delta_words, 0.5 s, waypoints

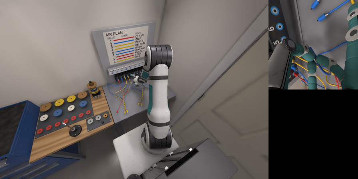R 17 726 720, -27 77 58, -59 34 -73, 8, tips 0 -9 129, 96 -32 142, 10 9 132, -10 10 132, -89 -29 145. Base. Camera 820, 0 77 64, 100 0 0

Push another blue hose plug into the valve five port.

R left 24 down 13 away 45 tipaway 15 ccw 31 tipleft 7 close 8t500501500i500500500m495498497r505497497 B500500500
